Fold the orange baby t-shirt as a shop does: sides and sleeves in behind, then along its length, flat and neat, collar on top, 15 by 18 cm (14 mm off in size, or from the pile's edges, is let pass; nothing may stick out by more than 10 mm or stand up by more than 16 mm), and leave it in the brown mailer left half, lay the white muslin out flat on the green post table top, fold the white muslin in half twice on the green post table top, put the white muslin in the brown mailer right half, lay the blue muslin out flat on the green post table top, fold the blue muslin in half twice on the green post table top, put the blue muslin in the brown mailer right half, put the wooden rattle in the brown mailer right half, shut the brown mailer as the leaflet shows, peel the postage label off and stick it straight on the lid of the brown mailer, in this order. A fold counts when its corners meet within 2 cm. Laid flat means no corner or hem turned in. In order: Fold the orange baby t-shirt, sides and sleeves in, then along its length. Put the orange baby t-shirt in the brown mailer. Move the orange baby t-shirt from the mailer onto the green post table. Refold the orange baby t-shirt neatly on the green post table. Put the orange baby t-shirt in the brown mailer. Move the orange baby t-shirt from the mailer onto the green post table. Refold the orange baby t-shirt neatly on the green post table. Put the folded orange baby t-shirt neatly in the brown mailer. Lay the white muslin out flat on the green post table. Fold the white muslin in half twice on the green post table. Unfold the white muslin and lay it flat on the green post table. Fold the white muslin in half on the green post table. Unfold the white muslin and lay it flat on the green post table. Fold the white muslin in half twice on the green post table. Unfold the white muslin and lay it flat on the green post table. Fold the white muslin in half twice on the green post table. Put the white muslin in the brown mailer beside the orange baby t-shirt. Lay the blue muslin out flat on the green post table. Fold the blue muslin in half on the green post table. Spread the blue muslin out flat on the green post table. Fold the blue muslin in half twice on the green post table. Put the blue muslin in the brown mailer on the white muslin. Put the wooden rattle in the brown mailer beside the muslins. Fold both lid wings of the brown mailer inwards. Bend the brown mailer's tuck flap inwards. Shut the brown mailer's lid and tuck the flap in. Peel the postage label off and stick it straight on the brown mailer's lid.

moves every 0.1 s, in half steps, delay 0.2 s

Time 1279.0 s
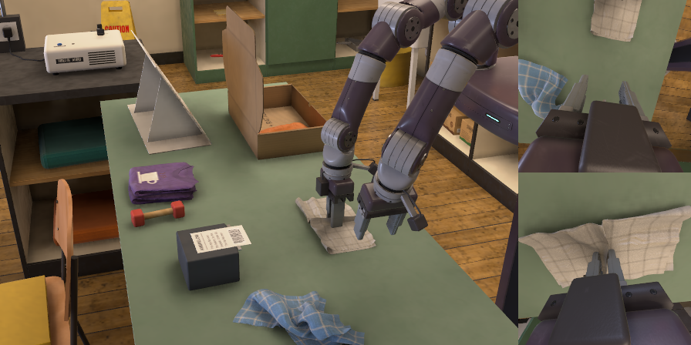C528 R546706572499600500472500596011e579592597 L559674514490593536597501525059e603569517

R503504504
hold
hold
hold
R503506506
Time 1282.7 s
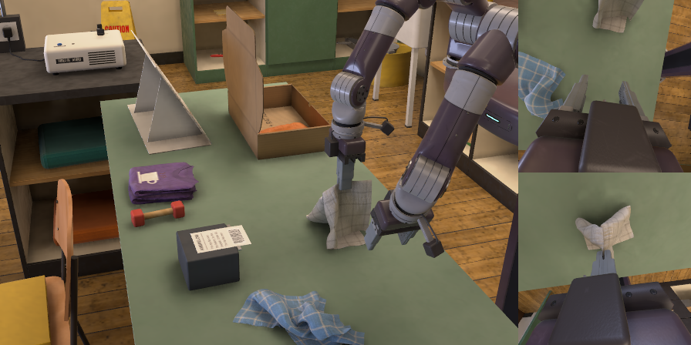C528 R550675560500600500472500596002e588571596 L563674505487586550597500525059e606575506

L502498502500500502500
hold
hold
R502498502
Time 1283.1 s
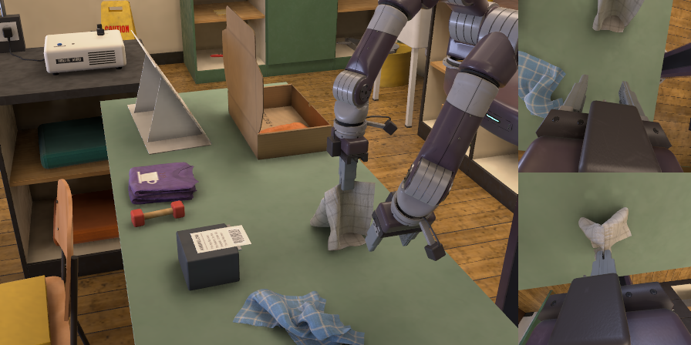C528 R550674558500600500472500596002e588571595 L563674505486585551597501525059e607575506

hold
hold
hold
hold
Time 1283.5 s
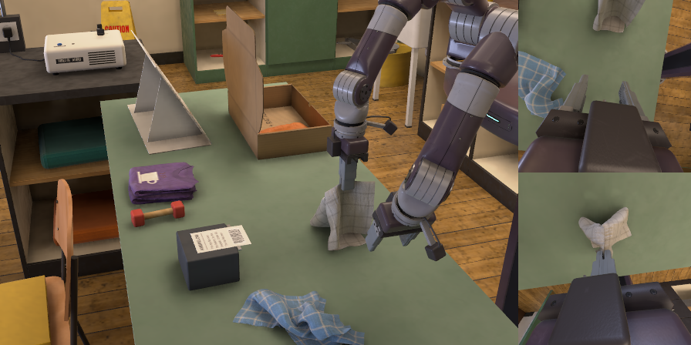C528 R550674558500600500472500596002e588571595 L563674505486585551597501525059e607575506

hold
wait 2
R501504504
R501510504
R499514506
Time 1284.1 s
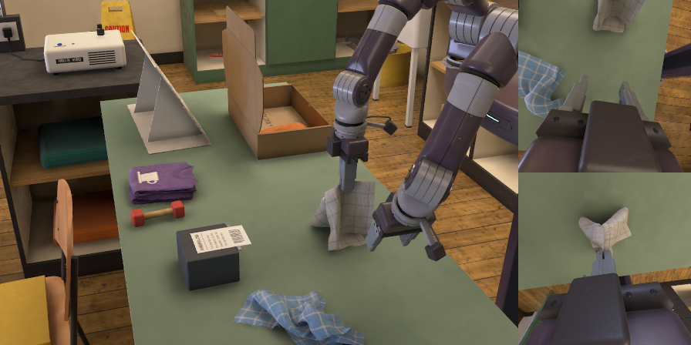C528 R550674558500600500472500596002e588571595 L563674505486585551597501525059e607575506

R500516508
R500520508
R499522506
R499524506
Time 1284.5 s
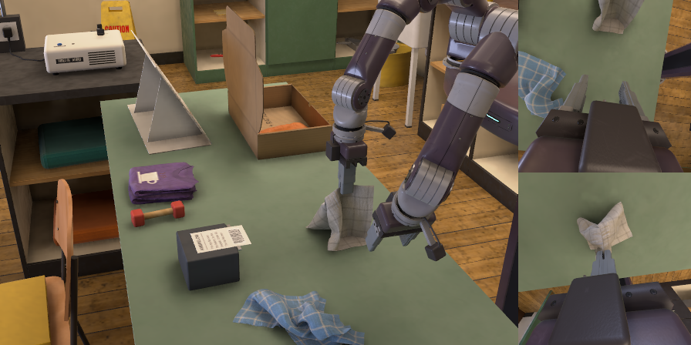C528 R550678559500600500472500596002e587574595 L563674505486585551597501525059e607575506

R499526506
R501524506
R501524506
R501524504
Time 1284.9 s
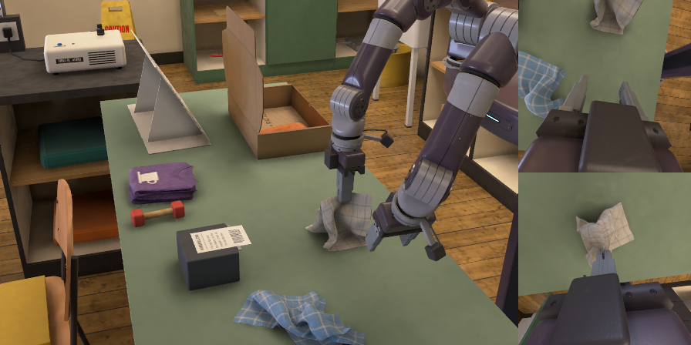C528 R550684560500600500472500596002e585578594 L563674505486585551597501525059e607575506

R503524504
R503524504
R503526504
R502524502
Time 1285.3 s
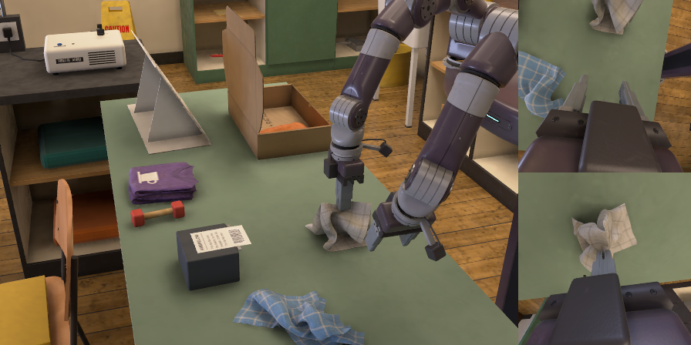C528 R550690561500600500472500596002e584582593 L563674505486585551597501525059e607575506

R502524502
R501524504
R501524504
R500524502
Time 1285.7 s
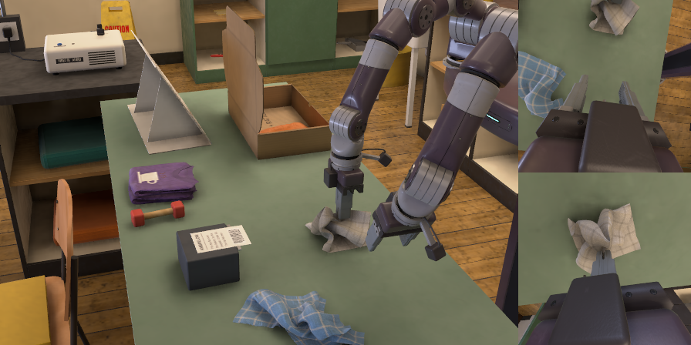C528 R550696561500600500472500596002e583587593 L563674505486585551597501525059e607575506

R502524502
R502522502
R502520502
R500516502
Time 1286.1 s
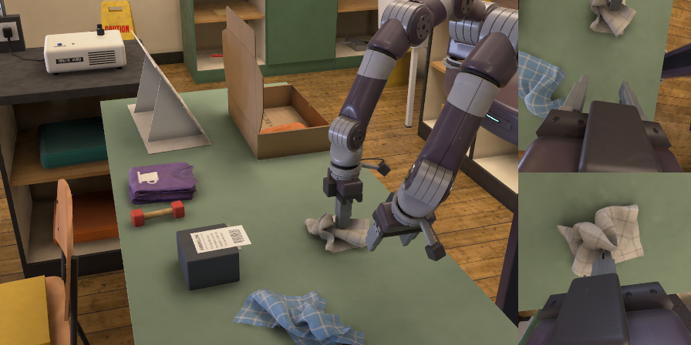C528 R550702561500600500472500596002e583592592 L563674505486585551597501525059e607575506

R501512504
hold
hold
hold
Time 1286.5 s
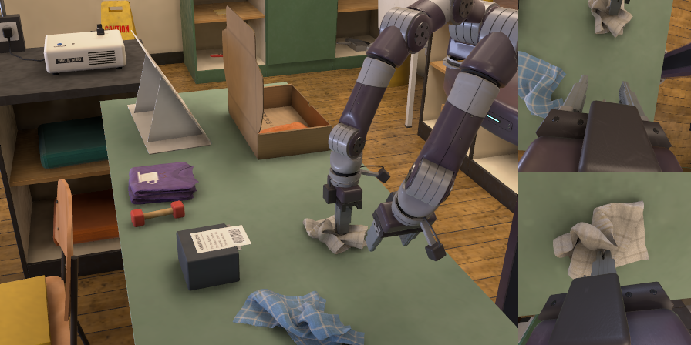C528 R550705561500600500472500596002e582594592 L563674505486585551597501525059e607575506

R502500502500500500510
hold
hold
hold
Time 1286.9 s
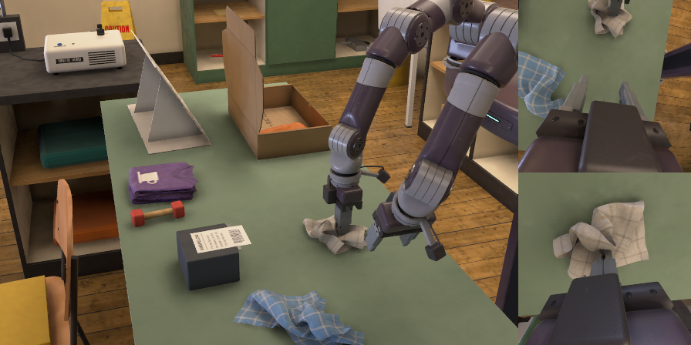C528 R550705561500600500472500596012e582594592 L563674505486585551597501525059e607575506

R500498502500500500515
R500496502
R502494502
R502488502
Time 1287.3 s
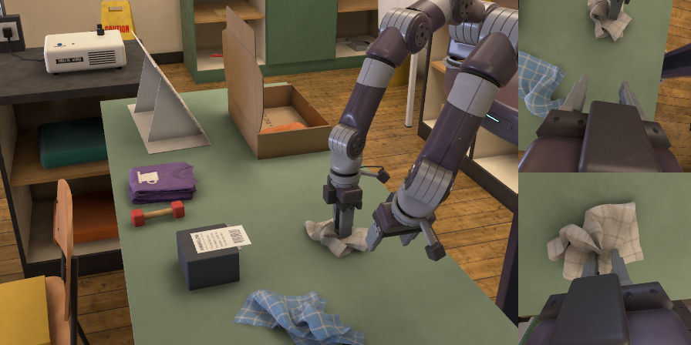C528 R549705561500600500472500596027e582594592 L563674505486585551597501525059e607575506

R502478502500500502504
R503470504
R503464504
R500462502
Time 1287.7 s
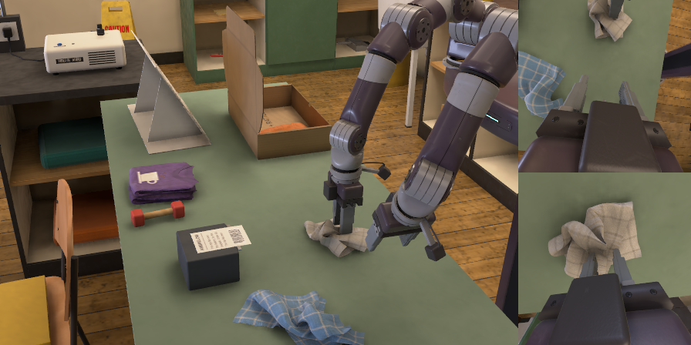C528 R550701561499600500472500596031e583590592 L563674505486585551597501525059e607575506

R500464502500500498503
R500470502
R500480502
R502486502500496500500 L502496502
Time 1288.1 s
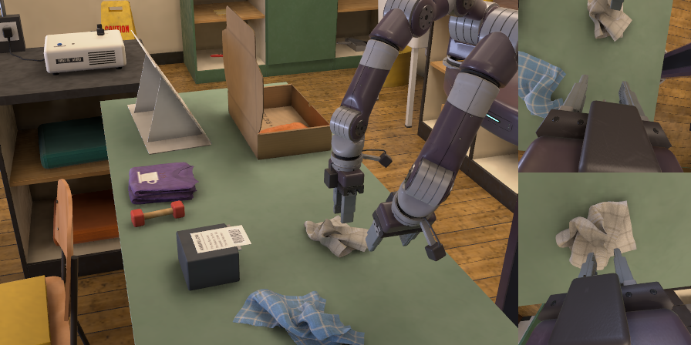C528 R550693561500600500472500596034e584584593 L563674505486585551597501525059e607575506

R502490502500490500500 L504496499
R502490502500484500500 L506496499
R500488500500478500500 L508496499498500500497
R500486500500472500500 L507494497
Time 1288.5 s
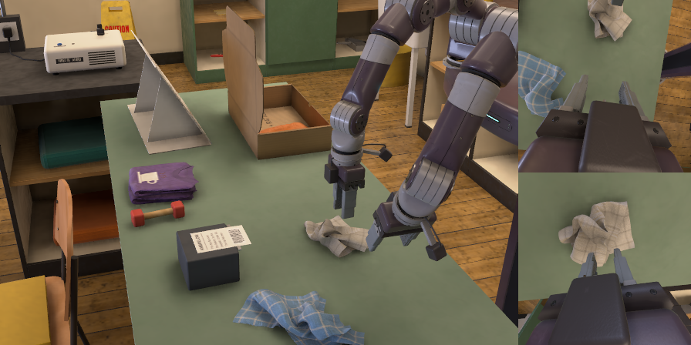C528 R550691560500600500465500594034e584583593 L563674504486585551597501525059e607574505

R500484502500470500500 L507494497
R502484502500468500500 L509494496498500500500
R502484500500468500500 L509494496498500498497
R500484500500468500500 L507494497
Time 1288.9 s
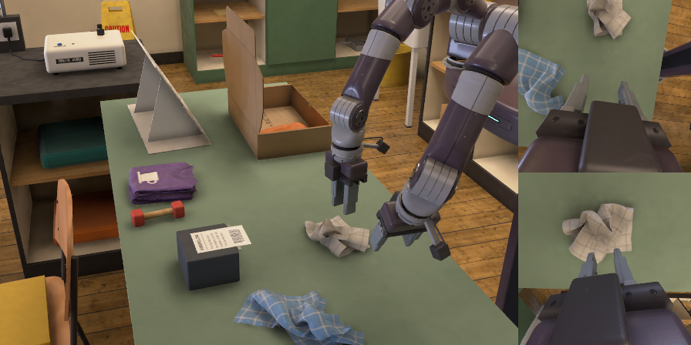C528 R550688560500600500445500583034e585580594 L565673503486585550597501525056e608573505

R500484500500468500500 L507494497498500500500
R500486500500468500500 L510494498
R502488500500468500500 L510494498498500500497
R502488500500468500500 L510494498
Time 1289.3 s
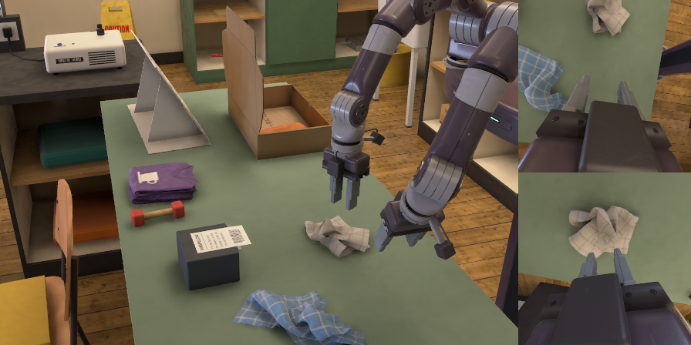C528 R549685560500600500426500567034e586579594 L567672502486586549597501525053e609572505

R500488500500468500500 L510496498
R500490500500468500500 L507496497
R500494500500468500500 L508496499498500498497
R500494500500470500500 L510496498
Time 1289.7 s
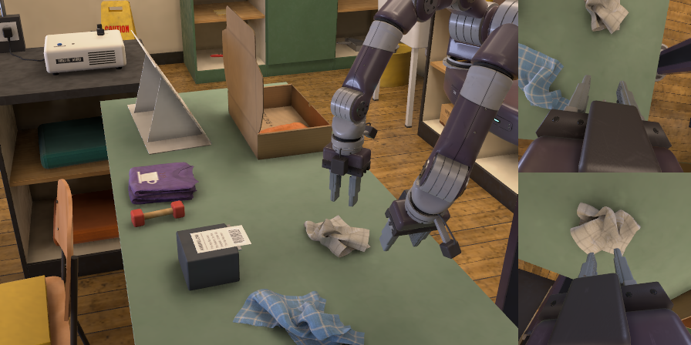C528 R549683559500600500411499546034e586577594 L568672501486586549597501525050e610571504

R502494502500470500500 L510496500500500500500
R502494500500468500500 L510494500
R500494500500468500500 L510496498500500500497
R500494500500468500500 L510496498
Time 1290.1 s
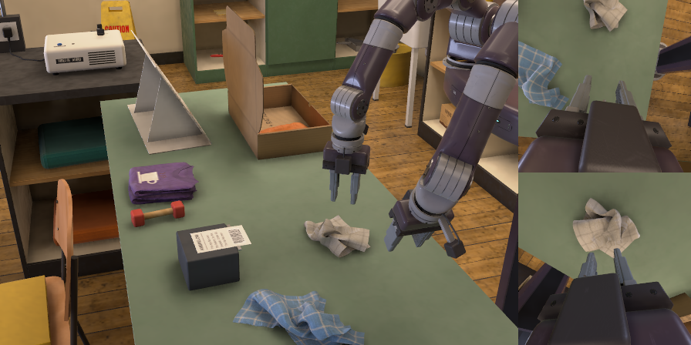C528 R549682559500600500403499523034e586577594 L570671500487587548597501525047e611570504

R500496500500468500500 L510496500
R502496500500468500500 L508496500
R502496500498468500500 L508496499500500500497
R502496500498470500500 L510496498
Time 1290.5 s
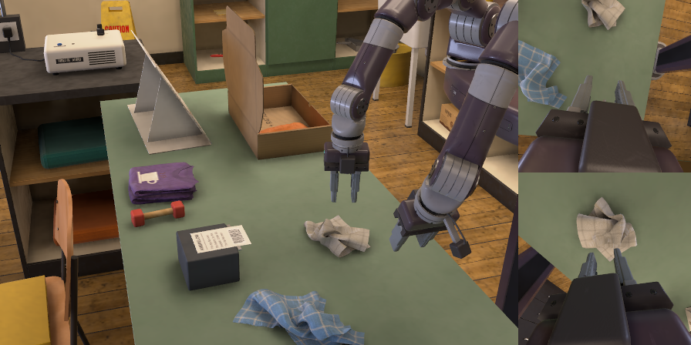C528 R549681558499600501400499498034e586577593 L572671499487587548597501525044e612569504

R502496500500474500500 L510496500
R500496500500480500500 L508496500
R500496502500484500500
R503496504500490500500 L502498502
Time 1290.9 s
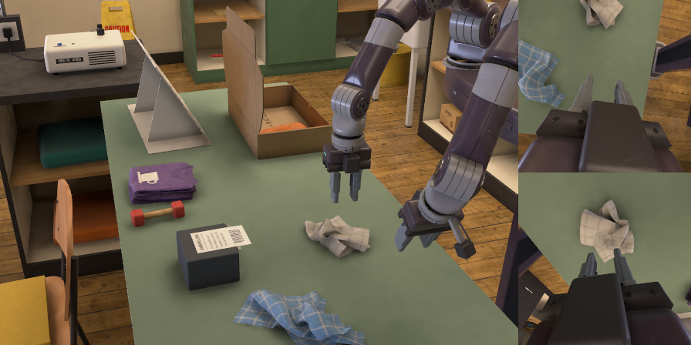C528 R549681557499600500402499478034e586577593 L574671499487587548597501525041e613569503

R502498502500496500500
hold
hold
L503498504
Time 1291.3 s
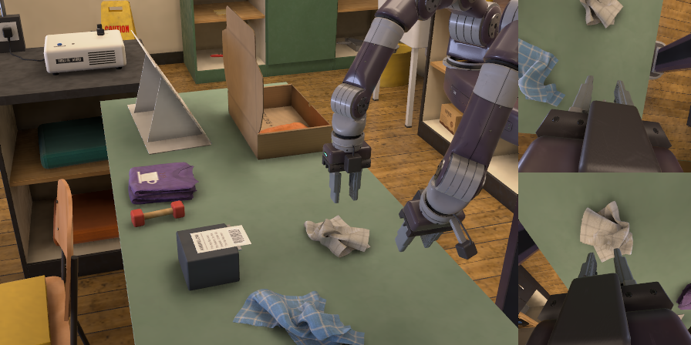C528 R549681557499600500404500473034e586577593 L574671498487587548597501525041e613569503

B504505500
B512515500
B521525500
R497502493 B525530499
B522527499
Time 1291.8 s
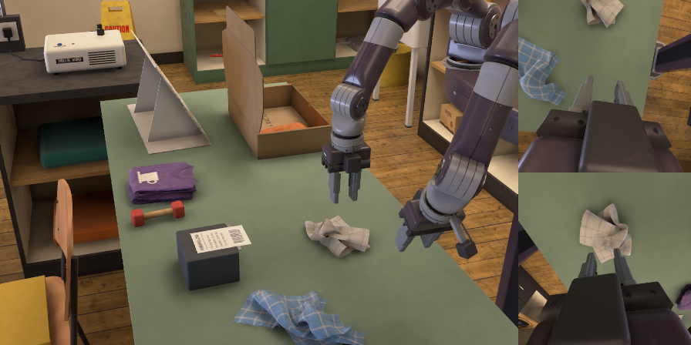C528 R547680553499600500404499474034e583577586 L572670495486587548597501525041e610569496

B513516500
hold
hold
hold
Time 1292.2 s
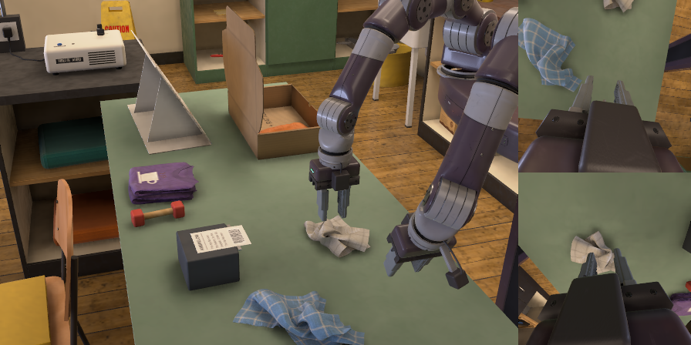C528 R541682539500600501404500474034e579576578 L565672480487586549597500525041e606568487

hold
hold
hold
hold
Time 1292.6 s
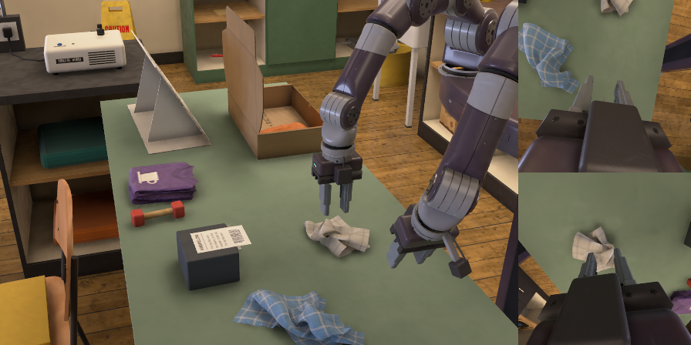C528 R542681542499600500404499474034e579577578 L567671483487587548597501525041e606569487

hold
hold
hold
R502506498500498500500
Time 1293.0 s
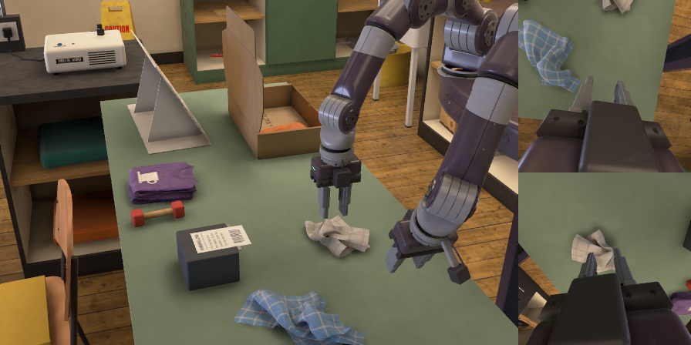C528 R542681542499600500404499474034e579577578 L567671483487587548597501525041e606569487

R503516495500494500503
R507522495500490498500
R509526492500488498506
R508532490500488500500
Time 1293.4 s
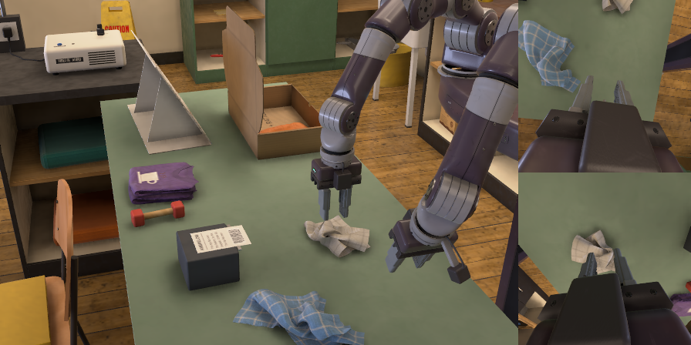C528 R542683541500600500404500471037e579579576 L566671483487587548597501525041e606569487

R508536490500488498500
R505538493500486498500
R504538497500488500500
R504538501500492500500
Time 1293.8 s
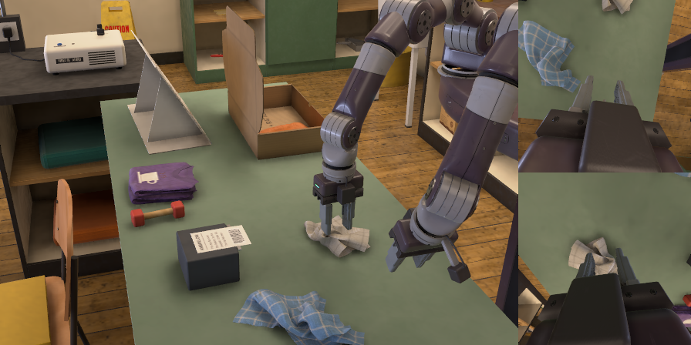C528 R543691538502600501408502462040e578587574 L566671483487587548597501525041e606569487

R502538502500498500503
R500536502
R500532502
R500524502
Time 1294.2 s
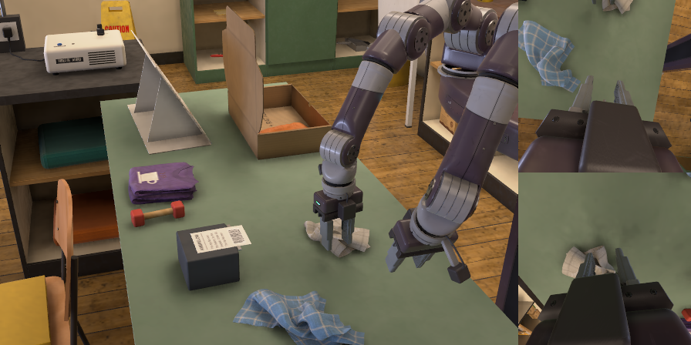C528 R544700538502600502410503457043e577595572 L566671483487587548597501525041e606569487

R500518502
hold
R503500504
hold
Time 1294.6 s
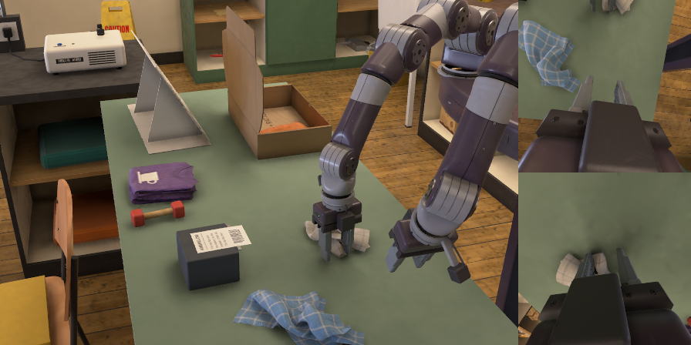C528 R543706538502600502410502457043e577599572 L566671483487587548597501525041e606569487

hold
R500498502
hold
R502500502
R502502502
R502504502
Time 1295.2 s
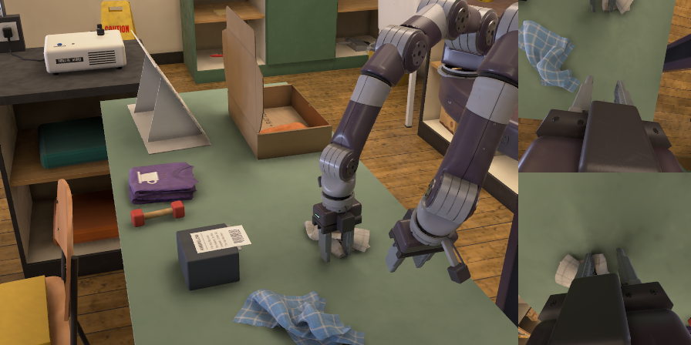C528 R544706538502600501410502457043e577599572 L566671483487587548597501525041e606569487

R502504502
R502504502
hold
hold
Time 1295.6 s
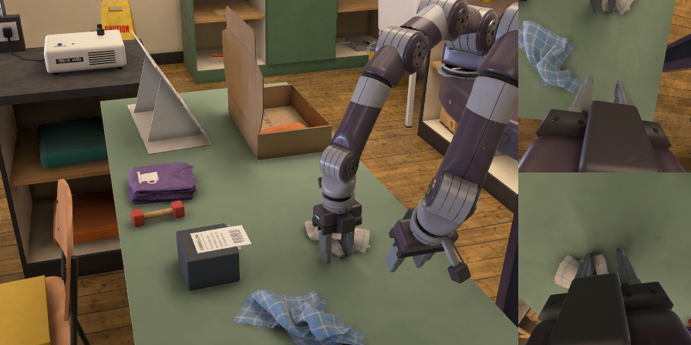C528 R544706538502600502410502457043e577600572 L567671483487587548597501525041e606569487

R503504504500500500494
R505502505
R507500507498500500489
R507502507
R507502507500500500495
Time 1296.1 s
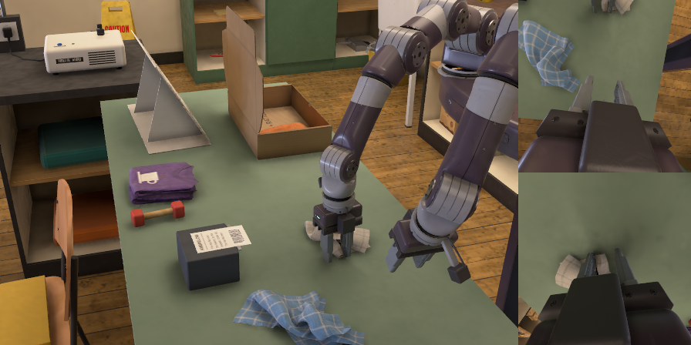C528 R544706538502600501410502457032e577599572 L566671483487587548597501525041e606569487

R507502507
R507502505500500500495
R507502505
R507504505500500500495
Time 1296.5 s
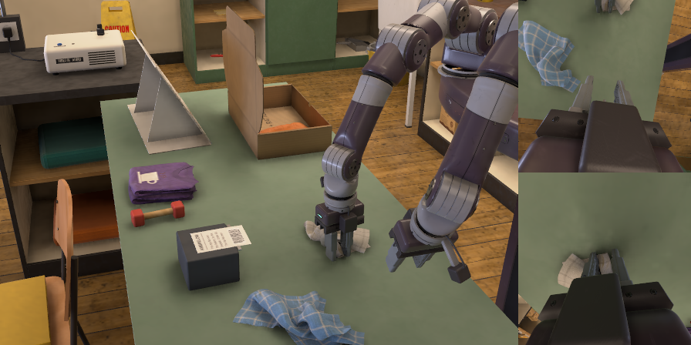C528 R545706538502600501410502457022e577598572 L566671483487587548597501525041e606569487

R509504506
R509504506500500500494
R507502507
R507504507500500500495
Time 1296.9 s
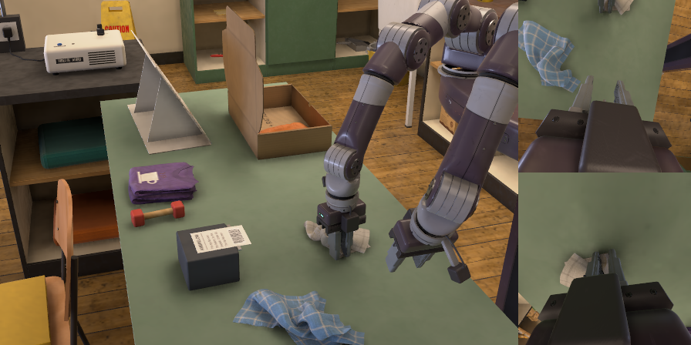C528 R546706539502600501410502457013e578597572 L567671483487587548597501525041e606569487

R507504507
R509502506500500500495
R509502506500500500495
R507504505
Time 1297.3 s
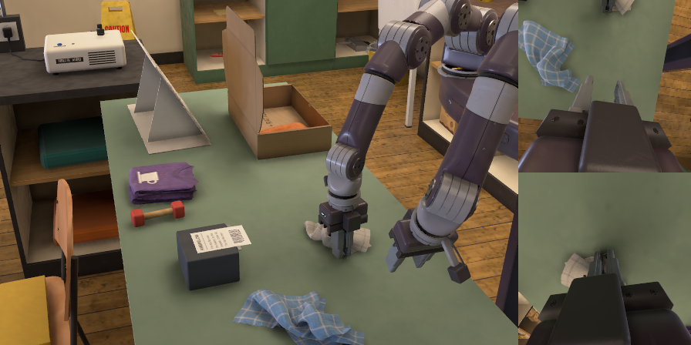C528 R547706539501600501409502458003e578596572 L566671483487587548597501525041e606569487

hold
R505504505
hold
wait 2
R503492506 L501496506498500502500
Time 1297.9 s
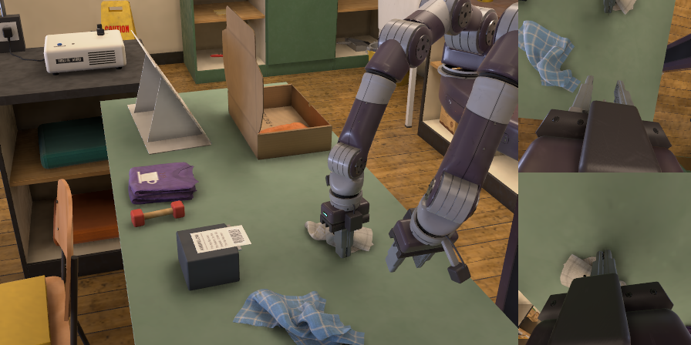C528 R548706540501600501409502458003e578596572 L566671483487587548597501525041e606569487

R503482506500502500500 L502492512499500504500
R503468506498502502500 L501490518499500506500
R503458507498502502500 L502488520497500507504
R504452511496504501500 L502486522497500507500
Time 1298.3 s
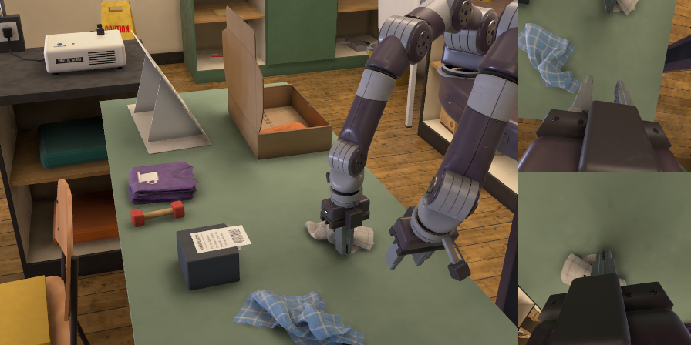C528 R548703540501600501409501458002e579592573 L566670485484587548597504525041e607567488

R502448512496506501500 L502486522499500506503
R501448516494508499500 L502484524501500504500
R502450520491508496500 L502482522501500504500
R500452522489508494500 L500482522503500504500
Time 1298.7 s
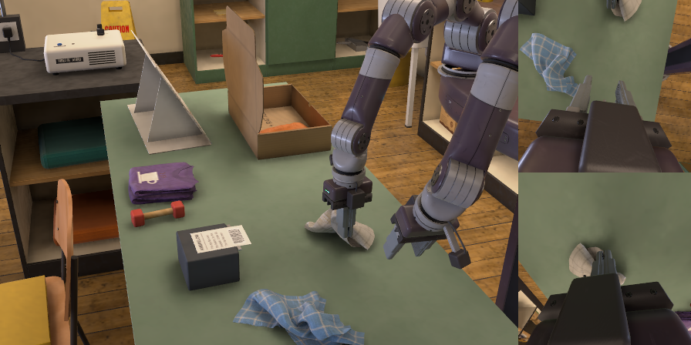C528 R549692543500600497407499463002e580581577 L567667489481586547596508525046e608563491

R501452524489508496500 L500480522502500502503
R501452526489508496500 L501480524502500502500
R501452528489508494500 L502480522
R503452526489508494500 L502480522501500504500
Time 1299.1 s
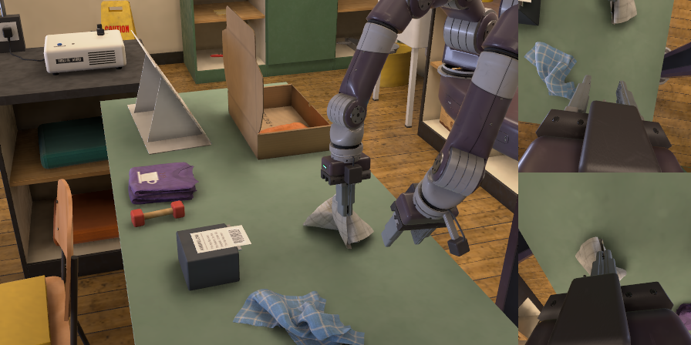C528 R548681548503599488405499468002e580570584 L566663494479585548596510525049e609559494

R502450524489506496500 L500478522
R504450524487504496500 L502478524502502502500
R504452522485502497500 L502480524504502501504
R506452521485500497500 L501480524504500501500
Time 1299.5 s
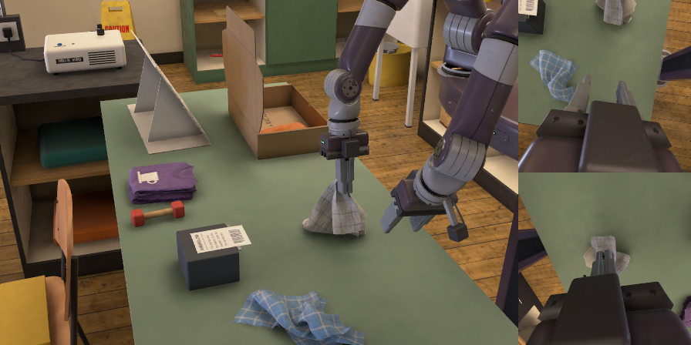C528 R549670553505598478404499473002e582561592 L566659498477584549596512525049e611555498

R508450523485500497500 L501478524502500502500
R512450522483500497500 L502478524502500502500
R512450520483498497500 L503478526502500502500
R512448518485498497500 L501478526503500504500
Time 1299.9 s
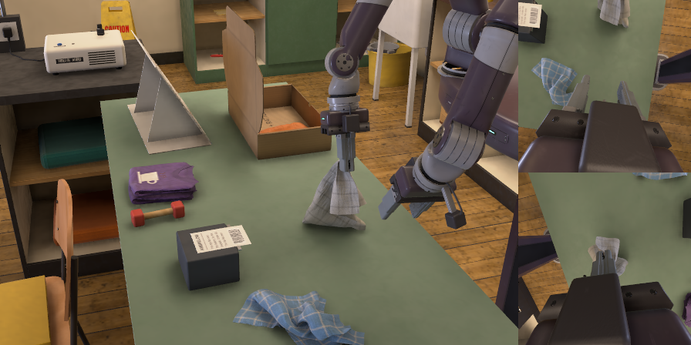C528 R550660558506594466404497474002e586553601 L567655503477583551596512525053e612552501

R512448518485500497500 L501478526505500503504
R511448514483500497500 L501478526
R508448511481498497500 L503478528504502501500
R508448511481498497500 L501478528504502501500
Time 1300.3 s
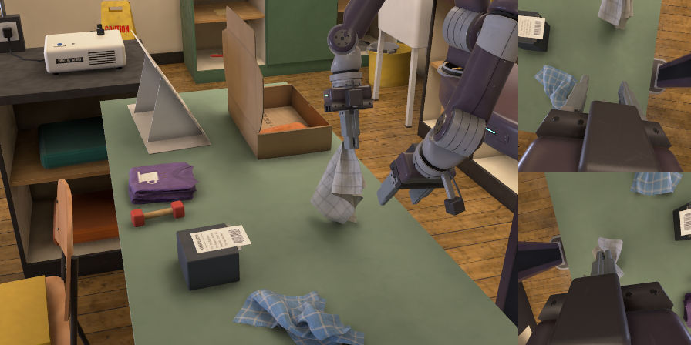C528 R553648561508589455404495474002e591547608 L566650509475582552596513526057e614548504

R508446509481498497500 L500478531504502501500
R509448506481498497500 L502478530504500501500
R507454507482500499500 L501480526504500501503
R505464505486500499500 L502484520504500501500
